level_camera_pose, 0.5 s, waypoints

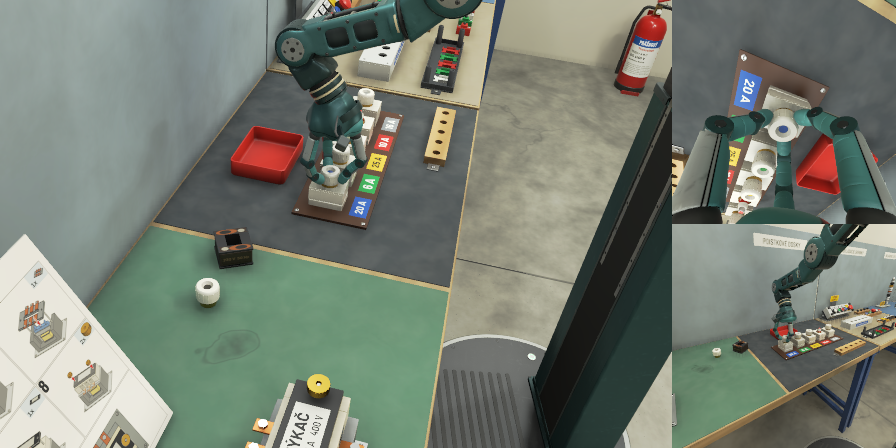R 42 680 995, 1 100 1, -93 0 37, 29, tips 0 -23 152, 19 11 152, -20 12 152. Base. Camera 749, 5 62 78, 100 -8 0
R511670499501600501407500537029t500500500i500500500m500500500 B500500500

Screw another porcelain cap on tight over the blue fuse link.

R511670499500600500459500591014t500512495i485491492m515491493
